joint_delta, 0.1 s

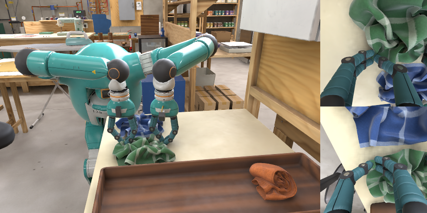R joints 140 30 -89 73 108 -85 -6, 539 76 818, 1 1 -100, 21 98 1, 4, tips 0 -10 147, 12 10 148, -12 11 147. L joints 140 72 -100 96 -71 81 -60, 561 211 817, 0 0 -100, -34 -94 0, 0, tips 0 8 145, 12 -7 147, -12 -7 147. Torso joints 271. Base. Camera 1220 83 1219, -91 16 -39, 18 98 -1

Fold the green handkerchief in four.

R496497498496500501498496t500502499i500492499m500501500 L498499498498498499499500t500498500i500506500m500505500 B500500500
